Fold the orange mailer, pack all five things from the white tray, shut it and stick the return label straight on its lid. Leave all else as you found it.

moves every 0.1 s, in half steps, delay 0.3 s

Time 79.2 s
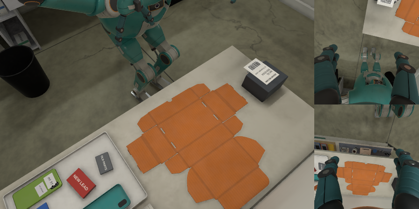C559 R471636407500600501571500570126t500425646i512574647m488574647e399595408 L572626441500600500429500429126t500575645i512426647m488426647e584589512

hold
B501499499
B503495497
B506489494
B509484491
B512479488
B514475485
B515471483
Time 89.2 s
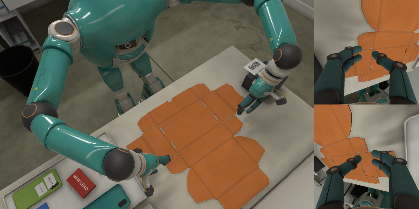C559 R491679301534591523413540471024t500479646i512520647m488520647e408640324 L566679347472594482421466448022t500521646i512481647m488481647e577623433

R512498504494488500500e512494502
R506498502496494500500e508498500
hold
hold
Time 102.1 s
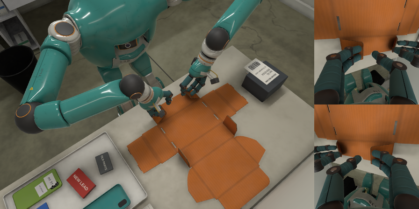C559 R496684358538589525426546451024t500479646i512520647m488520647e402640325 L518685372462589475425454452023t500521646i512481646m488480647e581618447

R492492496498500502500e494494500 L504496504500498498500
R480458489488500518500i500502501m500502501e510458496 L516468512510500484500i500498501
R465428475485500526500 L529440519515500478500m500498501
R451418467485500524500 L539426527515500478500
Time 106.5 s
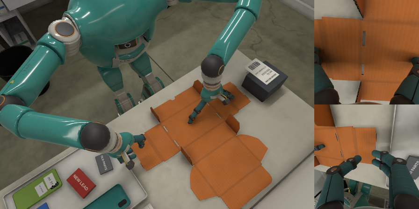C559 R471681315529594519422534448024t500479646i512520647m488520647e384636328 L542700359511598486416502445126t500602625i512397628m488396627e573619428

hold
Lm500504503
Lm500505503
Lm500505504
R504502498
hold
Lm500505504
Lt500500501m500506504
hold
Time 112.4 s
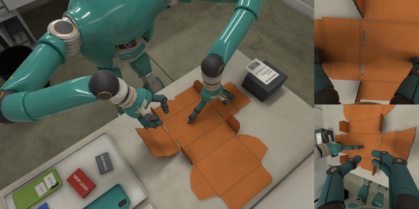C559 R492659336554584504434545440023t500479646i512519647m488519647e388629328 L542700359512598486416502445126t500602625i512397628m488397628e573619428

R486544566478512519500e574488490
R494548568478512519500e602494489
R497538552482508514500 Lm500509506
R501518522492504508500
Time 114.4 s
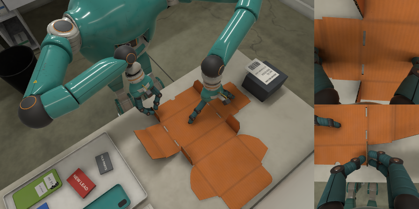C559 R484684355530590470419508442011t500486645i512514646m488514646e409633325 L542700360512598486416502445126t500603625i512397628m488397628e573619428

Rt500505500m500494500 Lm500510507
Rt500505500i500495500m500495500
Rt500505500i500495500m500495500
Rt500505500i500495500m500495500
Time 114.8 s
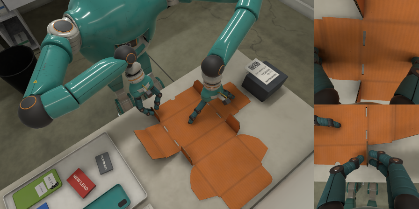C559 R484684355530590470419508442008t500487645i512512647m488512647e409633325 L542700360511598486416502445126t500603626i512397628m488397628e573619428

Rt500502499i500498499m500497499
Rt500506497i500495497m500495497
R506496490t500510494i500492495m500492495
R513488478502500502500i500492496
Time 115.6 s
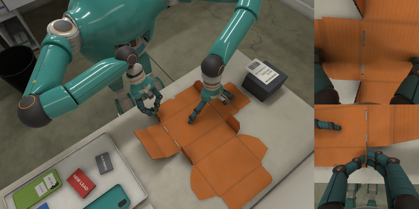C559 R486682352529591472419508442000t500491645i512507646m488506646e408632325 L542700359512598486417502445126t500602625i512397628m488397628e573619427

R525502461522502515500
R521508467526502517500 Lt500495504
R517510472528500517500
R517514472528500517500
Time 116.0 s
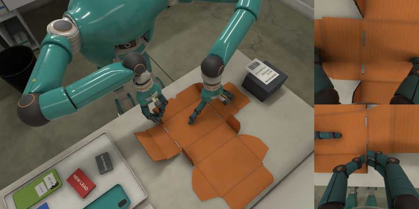C559 R490681346523595480418508443000t500492645i512508647m488507646e409631325 L542700359512598486417502444126t500603625i512397628m488398628e573619427

R517516474529500519500i500491496 Lt500495504
R515520476529500519500
R513522478529500519500
R511526480531500519500
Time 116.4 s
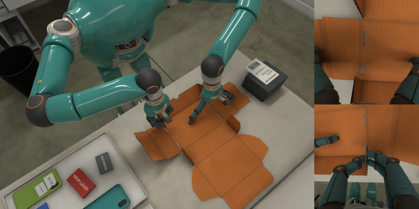C559 R493681341510600501417509445000t500492645i512508647m488507646e414632325 L542700359512598486417502444126t500602625i512397628m488398628e573619427

R512528482531500519500
R510532482529500519500 Lt500495504
R510534484529500521500
R510534486531500521500e565520518
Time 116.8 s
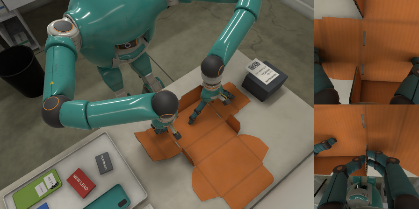C559 R496684337495596526416509447000t500492645i512508647m488506646e425637326 L542700359512598486417502444126t500602625i512397628m488398628e573619427

R506528492522498515500e548512517
R502520498510498508500e520508509
hold
R498514502
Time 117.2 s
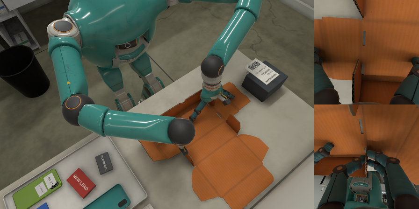C559 R498687334483589543414509449000t500492645i512508647m488506646e435639329 L542700359512598486417502444126t500602625i512397628m488398628e573619427

Lt500494505
Rt500505498i500495498m500496499
Rt500499500i500499500m500499500
Rt500499500i500502500m500502500
Rt500498500i500503500m500503500
Rt500497500i500505500m500504500
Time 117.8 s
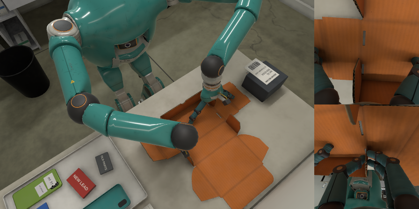C559 R498687333482587545414509449000t500491645i512508647m488506646e438640330 L542700359512598486417502444126t500602625i512397628m488398628e573619427

Rt500492500i500508500m500509500
Ri500508500m500509500
Rm500507500
Ri500503500
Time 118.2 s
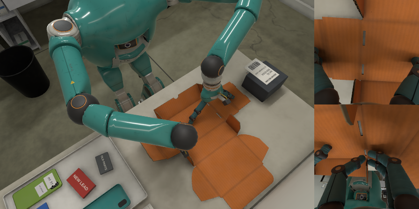C559 R498688334481587545414508449005t500488645i512511647m488510646e438640330 L542700359512598486417502444126t500602625i512397628m488398628e573619427

Rt500499500
R510494484494500496500
R527478457484500488500
R540474441478500485500
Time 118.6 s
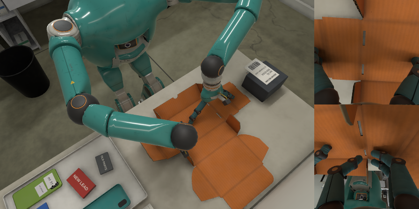C559 R498688334481587545414508449019t500482645i512518647m488518646e438640330 L542700359512598486417502444126t500602625i512397628m488398628e573619427

R542482441476500487500
R537494443478500489500
R535500447482500488500
R533504449484500488500
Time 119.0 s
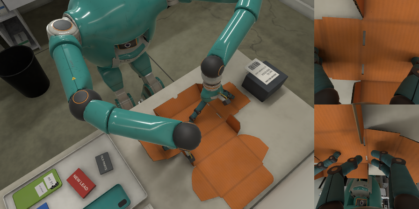C559 R504684324489593534415509448020t500481645i512518647m488518646e441637331 L542700359512598486417502444126t500602625i512397628m488398628e573619427

R533504449484500488500
R525504459486500492500 Lt500493505m500511508
hold
R504502496
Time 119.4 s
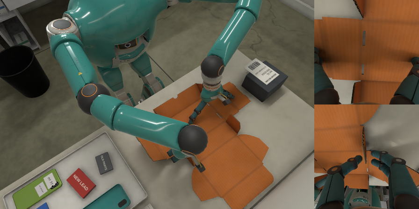C559 R512684313497598521416509447020t500481645i512518647m488518646e447634335 L542700359512598486417502444126t500602625i512397628m488398628e573619427

hold
Lt500494505
Rt500505500i500494500m500496500
hold
Rm500496500
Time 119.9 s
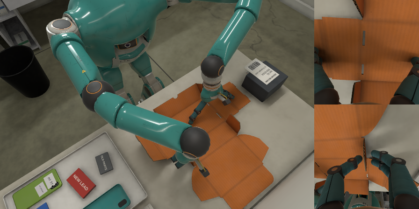C559 R514684309500599516416509446020t500481645i512518647m488518646e450634336 L542700359512598486417502444126t500602625i512397628m488397628e573619427

Rt500505500i500494500m500495500
Rt500505500i500494500
Ri500494500m500495500
Rt500505500i500494499m500495500
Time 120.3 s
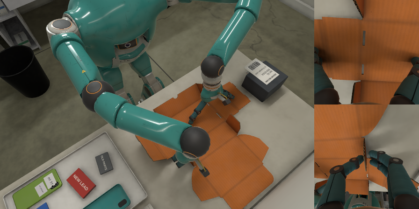C559 R514684309500599516416509446009t500487645i512512647m488514646e450634336 L542700359512598486417502444126t500602625i512397628m488397628e573619427

Rt500505500i500498499m500495500 Lm500512508
Rt500499500m500495500
Rt500503499i500496499m500498499
Rt500507496i500493497m500496497
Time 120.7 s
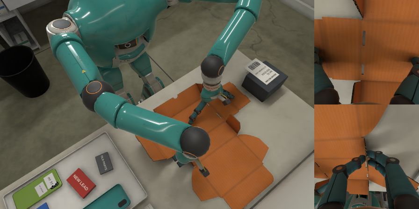C559 R514684309500599517416509446001t500491646i512508647m488509647e450634336 L542700359512598486417502444126t500602625i512397628m488397628e573619427

Rt500512494i500491496m500494496 Lm500511508
Rt500512494i500491496m500493496
Rt500511495m500493497 Lt500493506
hold
hold
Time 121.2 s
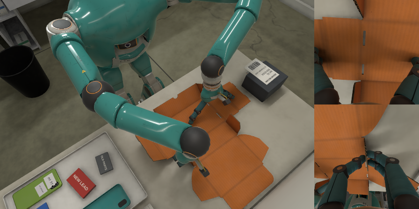C559 R514684309500599517416509446000t500492645i512507647m488508646e450634336 L542700359512598486417502444126t500602625i512397628m488398629e573619427

R496496504498500498500
R488486516496500496500
R483482528494500494500
R479484535492500494500
R479488535488500492500
R479492535482498486500
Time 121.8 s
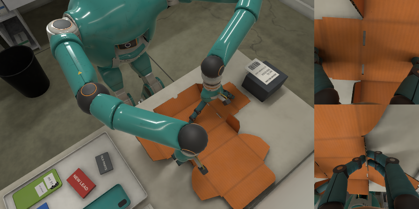C559 R513683311501599515416509446000t500492645i512507647m488508646e445633334 L542700359512598486417502444126t500602625i512397628m488398628e573619427

R481498533476498483500
R485502528474500483500
R487504526471500481500 Lt500492506
R489508524471498481500
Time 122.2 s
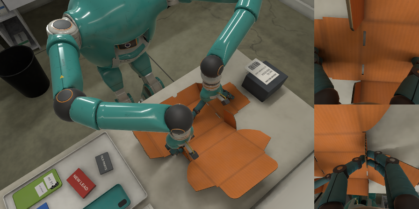C559 R508681318508600504417509445000t500491645i512507647m488507646e430631328 L541700359512598486416502446126t500603625i512397628m488398628e573619427

R489510524471498481500e456494495
R489512522473500481500e464494497 Le500512494
R489514520474500483500
R491518520472498483500
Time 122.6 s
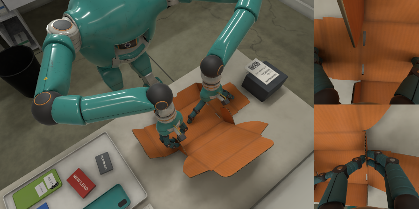C559 R505682322522596481418508443000t500491645i512507647m488507646e418630326 L541700359511598486416502447126t500602625i512397628m488398628e573619427

R491520520471498481500
R490522518471500481500 Lt500492506
R490524516472500483500
R492526518472500483500
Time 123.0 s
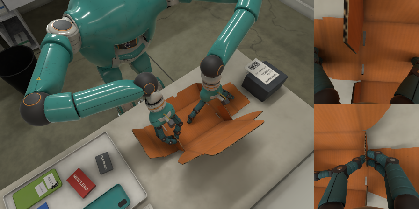C559 R502684326537583459420507441000t500491645i512507647m488507646e410631325 L541700359511598486416502447126t500602625i512397628m488398628e573619427

R494522514478498487500
R498514508490498494500
hold
hold
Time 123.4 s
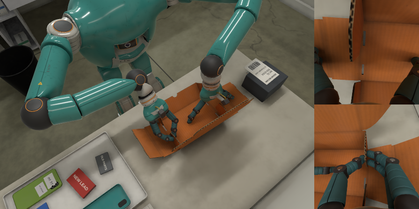C559 R501688329548566443420506440000t500491645i512506646m488507646e409638324 L541700359511598486416502447126t500602625i512397628m488398628e573619427

hold
L502476508
L498432514502498498500
L496412514492508500500t500498502m500502502e505454538
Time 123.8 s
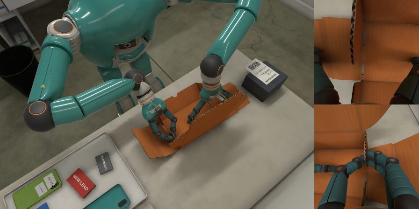C559 R500688330550564441421506439000t500491645i512507646m488507646e409638324 L541700359511598486416502447126t500602625i512397628m488398628e573619427

L498420518488518502500t500505496m500493495
L502444518484526502500t500507495m500491493
L506464514482532502500m500493494
L506476512482534502500
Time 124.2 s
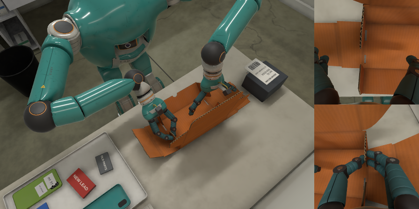C559 R500688330550564441421506439000t500491645i512507646m488507646e409638324 L541687362511598483414501450126t500596630i512397628m488406635e574613432

L506480512480534505500
L508482512480532505500
L508484510480532503500
L508486510482534502500
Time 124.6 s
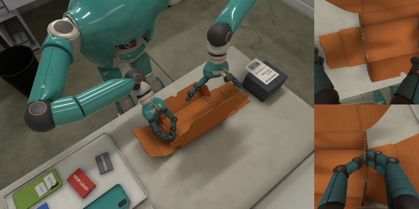C559 R500688330550564441421506439000t500491645i512507646m488507646e409638324 L542678365501594466403493476126t500602626i512397628m488400630e580612448

L508488510482534502500
L508490510480532505500
L508492510480532505500
L510494508482534502500
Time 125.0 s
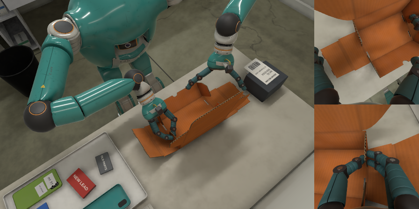C559 R500688330550564441421506439000t500491645i512507646m488507646e409638324 L543675367491589455401489499126t500602626i512397628m488400630e582614458

L510498508482534502500
L510500506480534505500
L510504506480534505500
L512508504480534503500
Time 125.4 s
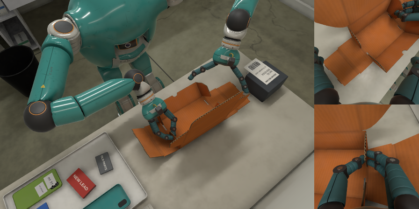C559 R500688330550564441421506439000t500491645i512507646m488507646e409638324 L545673369477582447404489525126t500602626i512397628m488400630e584618469

L512512504480534503500e502514516
L512516502480534503500e502514506
L512520500480532503500
L510524500480532503500
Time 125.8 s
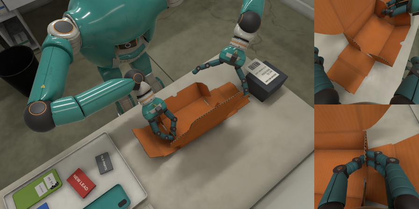C559 R500688330550564441421506439000t500491645i512507646m488507646e409638324 L546674370460572444414491550126t500602626i512397628m488400630e585621475

L510528498480534505500
L506540492478532505500
L498552484476528507500
Re502504500 L481560472478520507500e507586470
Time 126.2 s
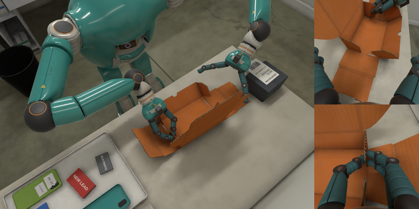C559 R500688330550564441421506439000t500491645i512507646m488507646e409638324 L548678370445563445428498570126t500602626i512397628m488400630e586625476

Re502496500 L467564463480512505500e503612472
L473550471488504504500e498594482
L488522486494500502500e498542494
Rt500512494i500492497m500495498 L498504496498500500500
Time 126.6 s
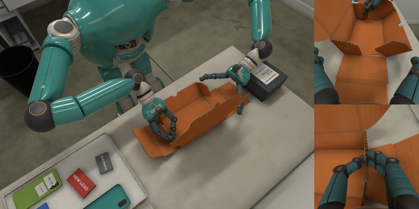C559 R500688330550564441421506439000t500491645i512506646m488507646e409638324 L546689365432551447442508581126t500602626i512397628m488400630e587638470

hold
L500500500
L490504496
L478508487500504500500e498520484
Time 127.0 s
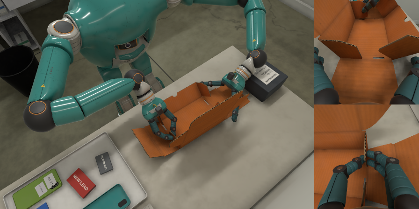C559 R500688330550564441421506439000t500492645i512507646m488507646e409637324 L543694362431548446443510582126t500602626i512397628m488400630e587650467

L478506485e496526482
L488504492
hold
hold
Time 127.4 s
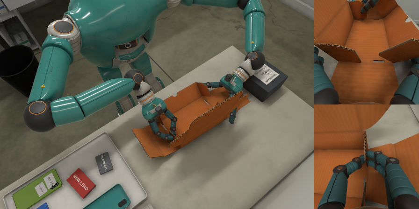C559 R500688330550564441421506439000t500492645i512507646m488507646e409637324 L540695360430548447445510583126t500602626i512397628m488400630e587653465

Lt500499501i500501501m500501501
L502500500t500491508i500511507m500510507
L502498498t500488510i500513508m500513508e500506500
L502498498t500488510i500512508m500512508e498514500
L502496498502500502500t500499500i500496497m500509505e498510498
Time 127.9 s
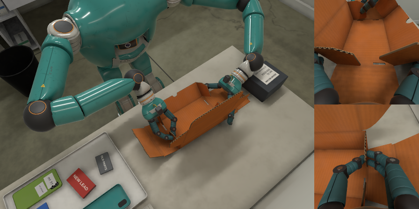C559 R500688330550564441421506439000t500492645i512507646m488507646e409637324 L539695360430548447445510583126t500602626i512398628m488400630e586654465

R502506498500500500500 L502494496506500504500m500512508e500500494
R500506500 L500494496506500504500m500513508e500500492
L502494498506500504500t500501499m500512507
L504494500t500498501i500502501m500500499
